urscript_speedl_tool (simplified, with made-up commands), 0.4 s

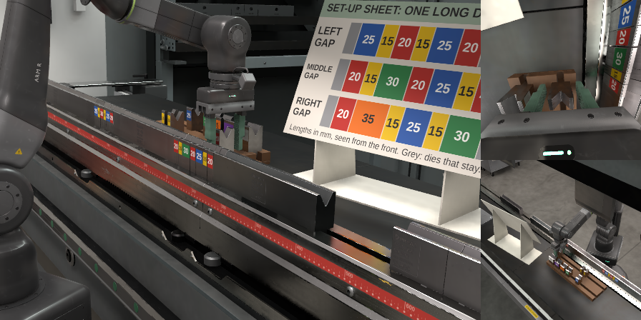R -24 291 1225, 0 100 0, -83 0 -56, 55. Base. Camera 339, 1 25 97, 100 -3 0

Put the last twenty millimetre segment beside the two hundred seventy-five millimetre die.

speedl(in_tool([-0.002, 0.000, 0.004, 0.00, 0.00, 0.00]), a=5)
rq_move(221)
set_base([0.000, 0.000, 0.000])
